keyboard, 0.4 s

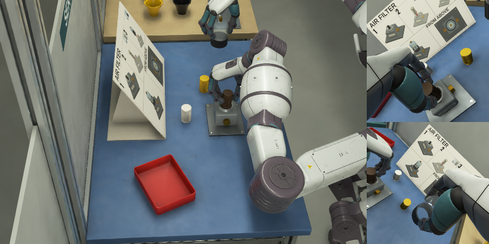R 139 1061 1489, 0 100 0, -92 0 -39, 46, tips 22 24 153, 29 91 155, 6 91 155. L 148 1162 1270, 1 100 0, 99 -1 -11, 25, tips 22 -24 153, 30 -73 154, 6 -67 155. Camera 2126, 1 71 70, 100 -1 0

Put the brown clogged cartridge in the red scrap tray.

R> x15 thumb 0 1 -1 L> a16 r44 s23 e1 x17 thumb 1 -6 -1 index 0 4 -1 middle 1 3 -1
